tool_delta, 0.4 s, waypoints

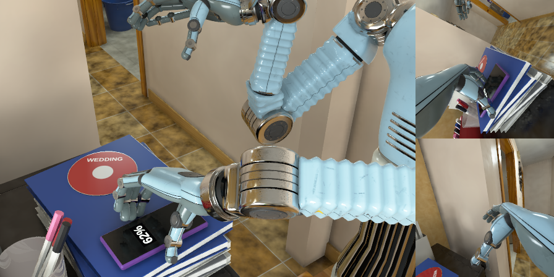R -90 397 884, -59 62 -52, -77 -23 59, 108, tips 16 23 126, 25 155 127, 7 155 127, -11 156 122, -28 156 103. L -78 537 513, -36 90 -25, 57 0 -82, 89, tips 16 -40 128, 25 -150 127, 6 -141 127, -11 -133 122, -27 -134 107. Camera 647, 0 59 81, 100 0 0

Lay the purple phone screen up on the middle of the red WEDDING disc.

R500500500 L500500500499500501493t500492500i501500500m500500500r500508500l500507500
